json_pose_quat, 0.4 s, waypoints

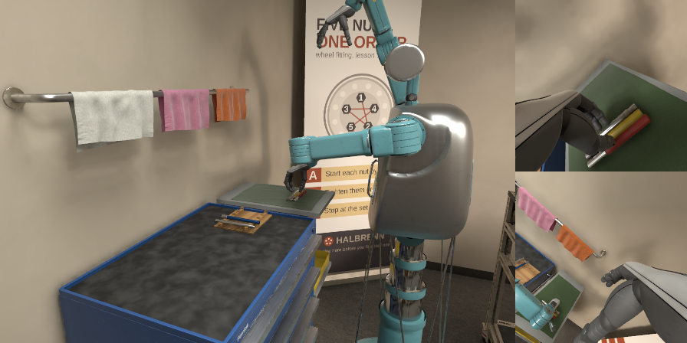R 338 -78 1595, 0 0 -100, 100 0 0, 96, tips 15 -12 123, 21 106 124, 4 106 125. L 471 -51 999, 0 0 -100, -100 -4 0, 21, tips 15 -29 125, 22 -64 125, 4 -65 125. Base. Camera -27 1288 1439, 44 -86 -24, -89 -46 -1
{"right": {"position": [0.338, -0.078, 1.595], "rotation": [0.001, -0.707, -0.707, 0.000], "gripper": 0.096, "thumb": [0.015, -0.012, 0.123], "index": [0.021, 0.106, 0.124], "middle": [0.004, 0.106, 0.125]}, "left": {"position": [0.471, -0.051, 0.999], "rotation": [0.000, -0.722, 0.692, 0.000], "gripper": 0.021, "thumb": [0.015, -0.029, 0.125], "index": [0.022, -0.064, 0.125], "middle": [0.004, -0.065, 0.125]}, "base": [0.000, 0.000, 0.000]}

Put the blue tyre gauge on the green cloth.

{"right": {"position": [0.337, -0.078, 1.595]}, "left": {"position": [0.473, -0.044, 1.027], "rotation": [0.000, -0.711, 0.703, 0.000], "gripper": 0.020, "middle": [0.004, -0.064, 0.125]}}
